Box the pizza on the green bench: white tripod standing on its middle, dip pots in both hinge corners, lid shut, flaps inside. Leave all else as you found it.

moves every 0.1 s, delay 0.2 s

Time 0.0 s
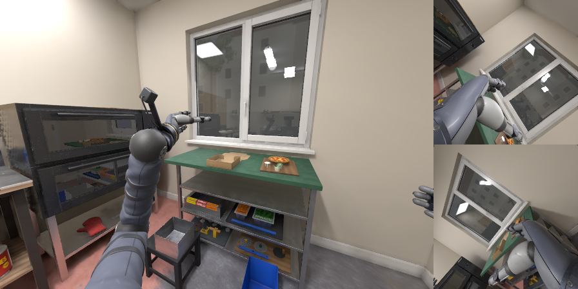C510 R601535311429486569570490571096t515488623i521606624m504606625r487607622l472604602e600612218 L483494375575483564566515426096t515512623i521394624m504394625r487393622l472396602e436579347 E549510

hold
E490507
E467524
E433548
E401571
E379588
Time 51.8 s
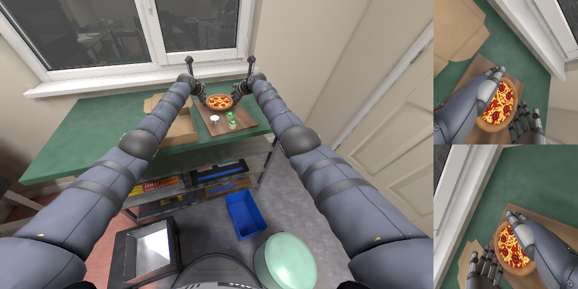C546 R506582430409528531542561567030t555604575i527643597m505654602r482647595l460624583e554563319 L500582430587528540548439437029t556396574i527356596m504347602r482354596l460376584e449567318 E500546

Rr500494506l500496504 Lr500502503l499500498
Rr500495506l501497504 Lr500503504
Rr500497504 Lr500504505l500500499
R496495499r501496504 L503495499r499504505
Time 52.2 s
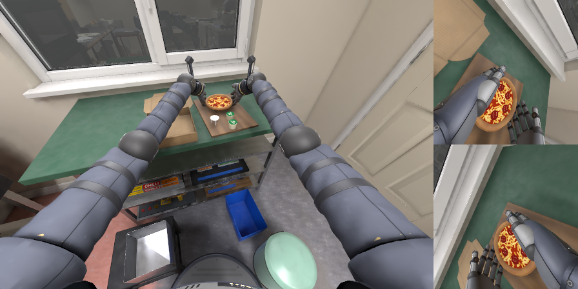C546 R506582430409528531542561567029t555604575i527643597m505654602r482644598l460623586e554563319 L500582430587528540548439437029t556396574i527356596m504347602r483352594l459377582e449567318 E500546

R496488499l500499502 L503489498r499504505l501501502
R497481498 L503482498r499505506l501500503
R497477497r501496504 L503478497l501501503
R494478495 L501477495
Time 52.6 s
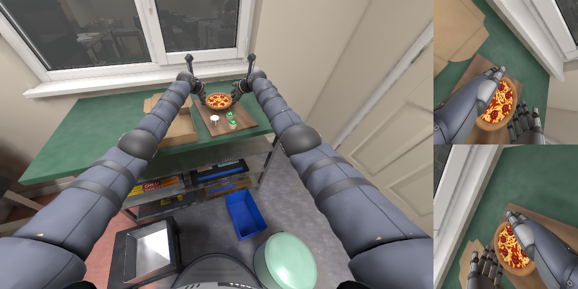C546 R506578430409528531542561567029t555604575i527643597m505654602r483642599l460623586e554562319 L500578430587528540548439437029t556396574i527356596m504347602r483353594l459376583e448566318 E500546

R490479492l501499501 L498480492500500499500r499506506l501501502e487500500
R483484487500498501500r500498503 L490485486500499499500r499506506
R475491480500496501500 L482491479500498498500r499506506l501501503
R469496475500495502500r499499502 L476496474500497498500r499506506l501502503
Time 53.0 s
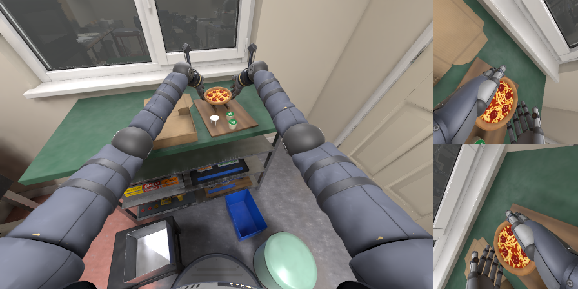C546 R501570426409528530541561568029t555604575i527643597m505654602r483642601l460622587e556563319 L496570425586528542550439438029t556396574i527356596m504347602r482355597l460376583e442566318 E500546

R466498472501495502500r499501499l500500499e504521495 L473498471500497498500r499506506l501501502
R465498471501495502500l500500499 L473499469500497498500r499506506l501502503
R465499470500495502500l500500498 L473499469500497498500
R464499470500495502500r500501499l500501498 L472499469500498499500l501502502
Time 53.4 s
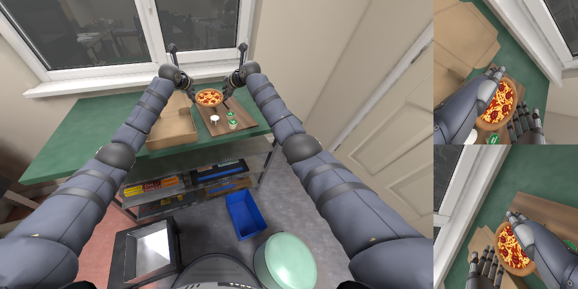C546 R490570416407528525537561570029t555604575i527643597m505654602r482643600l460622587e557571317 L485569415584528546553439441029t556396574i527356596m504347602r482357599l460376585e427578313 E500546

R464499470500495502500r500501499l500501497 L471500470501498499500r500505505
R464499471500495502500r500501499l500502496 L471500470501497498500
R464499471500495501500l500502496 L472499469500497498500
R464498470500495501500l500502495 L472499469500497499500r500502503e470510479
